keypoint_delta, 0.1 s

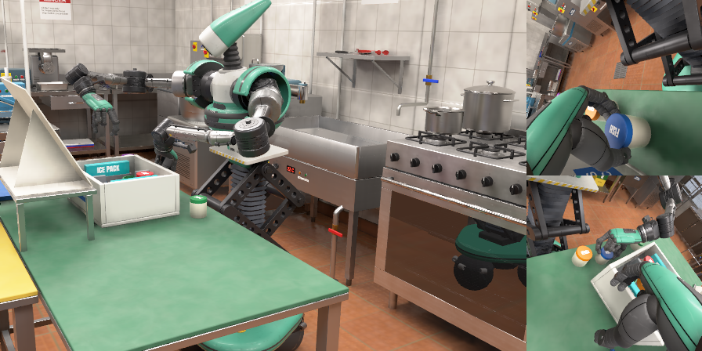R -552 345 1963, 1 100 0, 89 -1 -45, 70, tips 15 4 125, 24 89 126, 6 89 126, -10 40 66, -22 39 60. L -330 493 1870, -29 95 6, -20 0 -98, 46, tips 15 -14 124, 24 -75 125, 7 -74 125, -10 -41 64, -21 -39 57. Base. Camera 548, 1 24 97, 100 -3 0

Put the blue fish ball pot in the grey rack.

R500500500t500499500i500500500m500500500r500500500l500500500 L500498500504500515497500486t501482497i499511498m499509498r500500497l501500498 B500500500
